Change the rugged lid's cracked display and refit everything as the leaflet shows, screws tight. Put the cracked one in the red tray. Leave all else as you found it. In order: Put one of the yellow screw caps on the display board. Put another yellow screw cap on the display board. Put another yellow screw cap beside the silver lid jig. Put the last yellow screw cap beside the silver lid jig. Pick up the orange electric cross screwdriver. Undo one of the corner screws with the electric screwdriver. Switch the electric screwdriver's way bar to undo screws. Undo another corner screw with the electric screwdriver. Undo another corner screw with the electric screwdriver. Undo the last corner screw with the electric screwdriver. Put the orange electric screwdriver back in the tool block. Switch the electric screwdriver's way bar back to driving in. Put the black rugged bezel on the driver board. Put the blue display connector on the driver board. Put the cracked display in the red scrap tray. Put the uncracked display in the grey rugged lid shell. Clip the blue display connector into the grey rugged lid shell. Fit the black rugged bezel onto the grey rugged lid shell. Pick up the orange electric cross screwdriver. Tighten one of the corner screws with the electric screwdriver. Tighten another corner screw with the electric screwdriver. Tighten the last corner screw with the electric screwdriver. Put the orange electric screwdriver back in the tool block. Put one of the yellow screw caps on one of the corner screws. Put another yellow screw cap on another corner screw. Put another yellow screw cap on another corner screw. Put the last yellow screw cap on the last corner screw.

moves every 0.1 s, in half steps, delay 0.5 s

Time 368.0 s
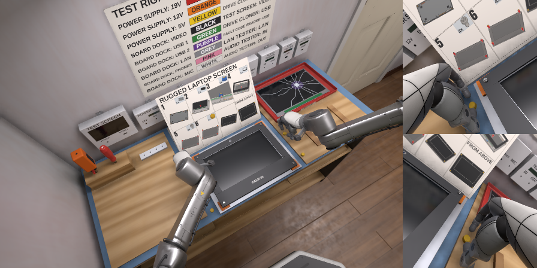C558 R570726387500600500454500589013t516530622i518571623m507547580r489543572e663638350 L461729352500600500545500411013t516470622i518429623m506453581r489457571e457668241

Rt501505500i501495500 Lt501495500i500504500
hold
Rt501505500i501495500 Lt501495500i501505500
Rt501504500i500495500 Lt501495500i501505500
Rt501504500i500495500 Lt501495500
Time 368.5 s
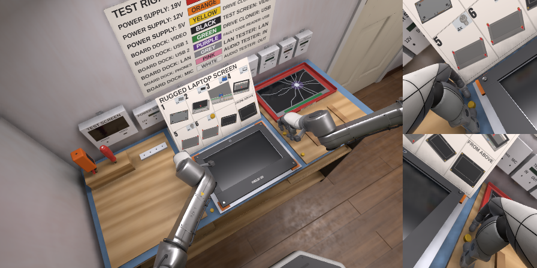C558 R570727387500600500454500589013t516530622i518571623m507547580r489543572e663638350 L461729352500600500545500411012t516470622i518429623m506453581r489457571e457668241

Rt501504500i500495500 Lt501495500i500505500
Rt500501500i500499499 Lt501495500i500505500
Rt500504498i501496497m500500499r500500498 Lt500498499i500502499
Rt500504498i501495497m500500497r500500497 Lt501495498i501505497m500500498r500500498
